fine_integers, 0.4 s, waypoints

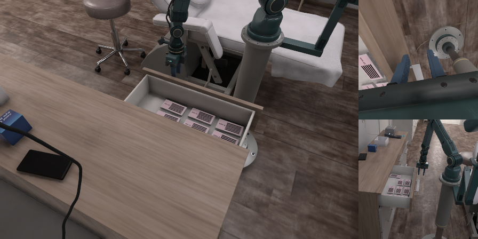R 225 -300 95, 4 0 -100, -100 0 -4, 36. Camera 997 99 851, -56 -28 -78, -44 90 0
22494,-29989,9508,-22008,22031,-372,3596

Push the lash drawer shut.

28462,-29992,9056,-21291,21273,-1827,3596
